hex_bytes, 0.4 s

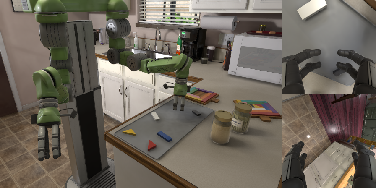R -288 427 489, 15 79 -60, 33 -61 -72, 126, tips 18 -74 147, 18 74 147, -18 74 147, -18 -74 147. L 204 503 941, 0 100 1, 24 -1 97, 38, tips 18 27 130, 18 -27 130, -18 -27 131, -18 27 131. Base. Camera 1517, 0 41 91, 100 0 0

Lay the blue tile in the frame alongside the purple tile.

7FD8018038008008000008008008008008008008008008008008008008F03778248067ECB91B2B800800800800800800800800800800800800800800800
